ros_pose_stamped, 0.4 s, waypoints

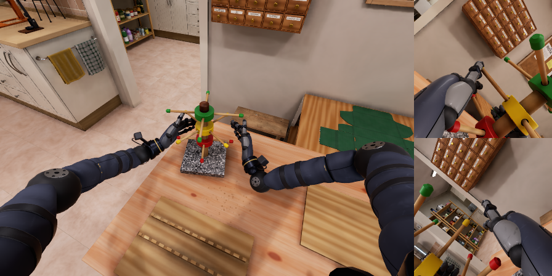R 608 -174 139, 67 73 8, 72 -68 15, 0, tips 56 103 76, 21 105 125, 4 107 125, -13 107 122, -32 102 104. L 631 -46 146, -26 -96 8, -96 25 -15, 0, tips 56 -104 75, 21 -106 124, 4 -106 126, -12 -107 122, -32 -102 104. Base. Head -10 47. Camera 129 -13 643, 67 -11 -73, -17 -99 0
right_pose: {position: {x: 0.6081, y: -0.1740, z: 0.1387}, orientation: {x: -0.597, y: -0.319, z: -0.695, w: 0.244}}
right_gripper: {position: 0.0000}
right_thumb: {thumb_x: 0.0555, thumb_y: 0.1030, thumb_z: 0.0758}
right_index: {index_x: 0.0207, index_y: 0.1046, index_z: 0.1246}
right_middle: {middle_x: 0.0038, middle_y: 0.1069, middle_z: 0.1254}
right_ring: {ring_x: -0.0127, ring_y: 0.1071, ring_z: 0.1217}
right_little: {little_x: -0.0320, little_y: 0.1022, little_z: 0.1036}
left_pose: {position: {x: 0.6314, y: -0.0465, z: 0.1463}, orientation: {x: 0.369, y: -0.568, z: 0.491, w: 0.547}}
left_gripper: {position: 0.0000}
left_thumb: {thumb_x: 0.0557, thumb_y: -0.1036, thumb_z: 0.0747}
left_index: {index_x: 0.0213, index_y: -0.1061, index_z: 0.1241}
left_middle: {middle_x: 0.0040, middle_y: -0.1064, middle_z: 0.1256}
left_ring: {ring_x: -0.0123, ring_y: -0.1067, ring_z: 0.1216}
left_little: {little_x: -0.0316, little_y: -0.1022, little_z: 0.1036}
base: {forward: 0.0000, left: 0.0000, turn_left: 0.000}
head: {pan: -0.169, tilt: 0.819}

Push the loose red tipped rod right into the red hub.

right_pose: {position: {x: 0.6082, y: -0.1742, z: 0.1387}, orientation: {x: -0.597, y: -0.319, z: -0.695, w: 0.244}}
right_thumb: {thumb_x: 0.0553, thumb_y: 0.1036, thumb_z: 0.0752}
right_index: {index_x: 0.0207, index_y: 0.1064, index_z: 0.1242}
right_middle: {middle_x: 0.0037, middle_y: 0.1067, middle_z: 0.1254}
right_ring: {ring_x: -0.0129, ring_y: 0.1074, ring_z: 0.1214}
right_little: {little_x: -0.0322, little_y: 0.1036, little_z: 0.1028}
left_pose: {position: {x: 0.6343, y: -0.0510, z: 0.1462}, orientation: {x: 0.368, y: -0.569, z: 0.490, w: 0.548}}
left_thumb: {thumb_x: 0.0558, thumb_y: -0.1038, thumb_z: 0.0748}
left_index: {index_x: 0.0207, index_y: -0.1064, index_z: 0.1239}
left_middle: {middle_x: 0.0040, middle_y: -0.1063, middle_z: 0.1256}
left_ring: {ring_x: -0.0123, ring_y: -0.1066, ring_z: 0.1217}
left_little: {little_x: -0.0319, little_y: -0.1037, little_z: 0.1033}
